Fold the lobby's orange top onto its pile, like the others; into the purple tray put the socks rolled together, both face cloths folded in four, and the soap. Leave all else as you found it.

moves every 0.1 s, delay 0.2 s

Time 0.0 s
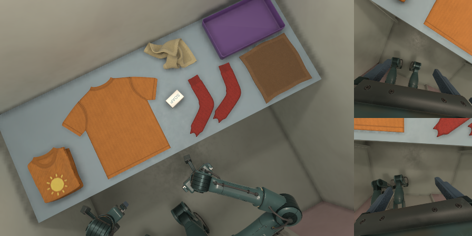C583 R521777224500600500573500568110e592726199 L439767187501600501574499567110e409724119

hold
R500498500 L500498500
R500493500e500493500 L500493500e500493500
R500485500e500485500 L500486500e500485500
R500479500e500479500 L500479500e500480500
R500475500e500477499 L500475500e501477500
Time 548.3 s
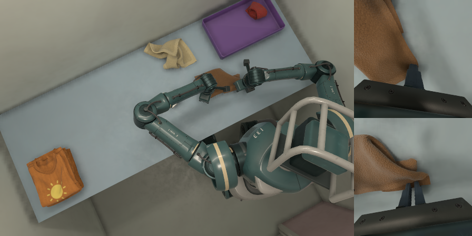C583 R581815329497600507592501539006e656769332 L538814318511599497469501405000e471738281

hold
R501502501
hold
R501503500
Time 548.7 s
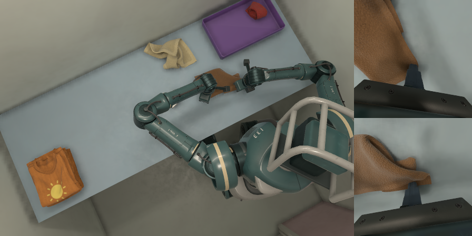C583 R581815329497600506592501539000e656769332 L538814318511599497469501405000e471738281

hold
hold
R501502501
R500501501 L499503499
R500502501
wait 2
R500502501
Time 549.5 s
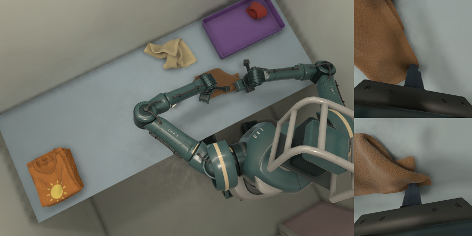C583 R581816329497600506592500539000e656769332 L538814318510599497469501405000e471738281

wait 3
R502498501500500499534 L499500499499500501534
R504493502 L499496498
R505490503 L499494498
R504489502 L499492498
R504489502 L499492498
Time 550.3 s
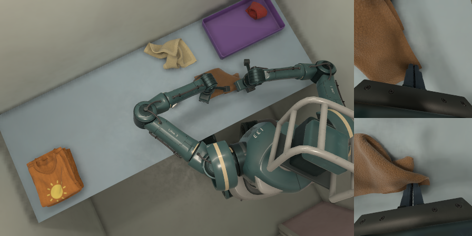C583 R582814330498600506592500539014e657768333 L538813317510599497469500405011e471737281

R505490502 L500492499
R503494501 L500495499
hold
hold
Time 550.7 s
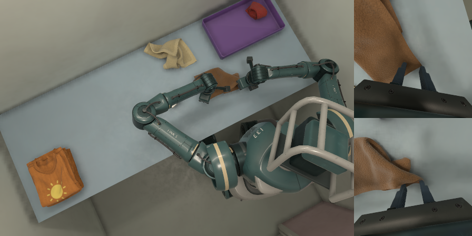C583 R584810330498600506592500539034e659766333 L538809316510599497469500405034e470736280

hold
R500500501500500500497 L501501500500504500497
R500501502499500500500 L502501500500509501500
R500503503498500500500 L503501500500513501500
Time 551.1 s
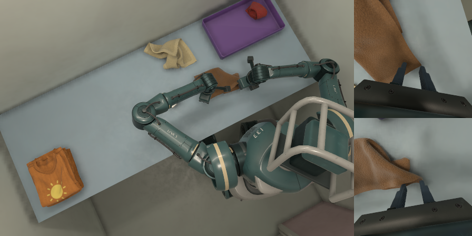C583 R584809331498600506592500539031e659766333 L538809316510599496467500406031e470736281

R500504503498499499500 L503500501501516501500
R500504502 L503501500501518501500
R500505501 L503502500501518501500
R500506500 L504503500501518501500
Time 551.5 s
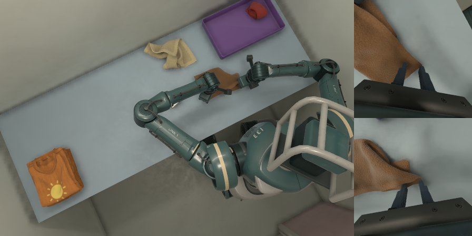C583 R584811332499600504592500540031e658766333 L539810316507600496446500416031e472736283

R500507501 L504503500501518501500
R500507501 L503506500501516501500e505500506
R500507500 L503508500501514500500e506501506
R500505500 L502508500500511500500e503500504
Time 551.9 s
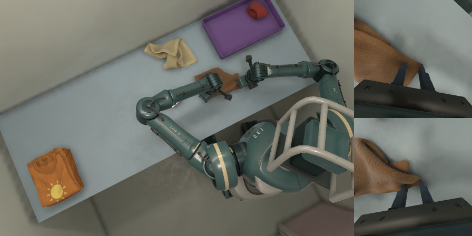C583 R584814332499600504592500540031e659767333 L541812316504600496426500433031e474736286

R500504500 L501507499500508501500e502501503
hold
L501502500500502500500
L500501500
